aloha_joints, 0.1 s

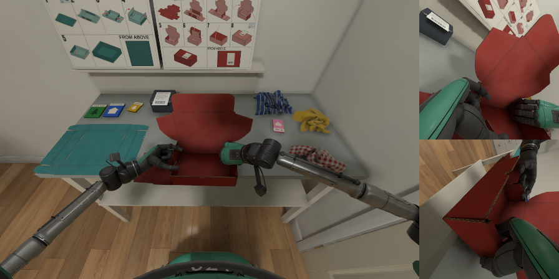R joints 39 47 -65 111 35 -46 -33, 469 -91 836, 56 -20 -81, 12 98 -15, 18, tips 14 32 125, 21 68 125, 4 63 126, -12 60 121, -27 62 109. L joints 4 40 -24 90 134 -36 -20, 452 119 870, -4 -98 -19, -100 4 0, 49, tips 21 0 124, 17 -84 126, 6 -43 67, -9 -40 60, -21 -40 54. Torso joints 309. Base. Head 0 45. Camera 107 -1 1362, 66 0 -75, 0 -100 0
[0.063, 0.701, -0.420, 1.571, 2.341, -0.621, -0.356, 0.51, 0.021, 0.000, 0.124, 0.017, -0.084, 0.126, 0.006, -0.043, 0.067, -0.009, -0.040, 0.060, -0.021, -0.040, 0.054, 0.680, 0.820, -1.128, 1.941, 0.609, -0.803, -0.574, 0.19, 0.014, 0.032, 0.125, 0.021, 0.068, 0.125, 0.004, 0.063, 0.126, -0.012, 0.060, 0.121, -0.027, 0.062, 0.109, 0.309, 0.000, 0.000, 0.000, 0.001, 0.787]

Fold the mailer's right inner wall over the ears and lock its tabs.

[0.055, 0.685, -0.413, 1.551, 2.344, -0.635, -0.382, 0.58, 0.008, 0.006, 0.122, 0.015, -0.085, 0.126, 0.006, -0.043, 0.067, -0.009, -0.040, 0.059, -0.021, -0.040, 0.055, 0.684, 0.825, -1.126, 1.944, 0.616, -0.807, -0.577, 0.00, 0.017, 0.059, 0.114, 0.020, 0.054, 0.121, 0.004, 0.057, 0.122, -0.012, 0.061, 0.121, -0.027, 0.062, 0.109, 0.309, 0.000, 0.000, 0.000, 0.001, 0.787]
